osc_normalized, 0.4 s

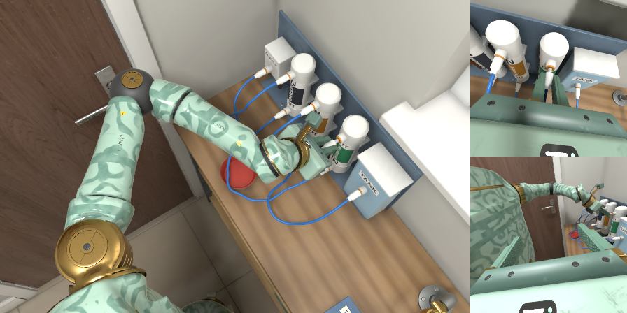R 309 -88 366, -21 98 -7, 98 21 3, 110. L 558 304 235, 76 10 -65, 10 -99 -3, 14. Base. Camera 248 21 1103, 12 37 -92, 90 -43 -6

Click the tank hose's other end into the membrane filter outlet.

[0.000, 0.000, 0.000, 0.000, 0.000, 0.000, -1.00, 0.047, 0.004, -0.005, 0.000, 0.000, 0.000, 1.00, 0.000, 0.000, 0.000]
